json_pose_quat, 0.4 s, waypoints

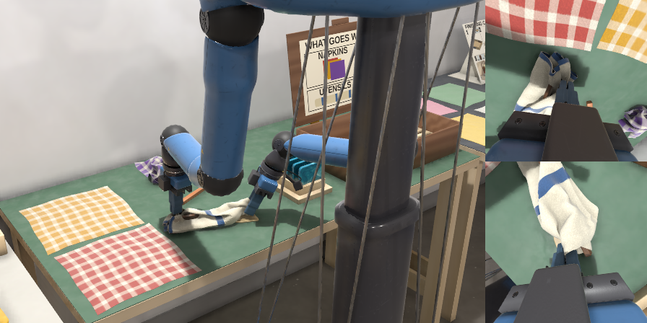R 382 -45 832, 24 37 -90, 84 -54 1, 7. L 492 135 847, 10 0 -100, 100 0 10, 2. Base. Camera -818 840 1678, 74 -53 -42, -59 -81 -1
{"right": {"position": [0.382, -0.045, 0.832], "rotation": [0.107, -0.854, -0.469, -0.201], "gripper": 0.007}, "left": {"position": [0.492, 0.135, 0.847], "rotation": [0.036, 0.705, 0.708, 0.034], "gripper": 0.002}, "base": [0.000, 0.000, 0.000]}

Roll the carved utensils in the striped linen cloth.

{"right": {"position": [0.392, -0.024, 0.844], "rotation": [0.104, -0.852, -0.470, -0.203], "gripper": 0.004}, "left": {"rotation": [0.036, 0.706, 0.707, 0.040], "gripper": 0.003}}
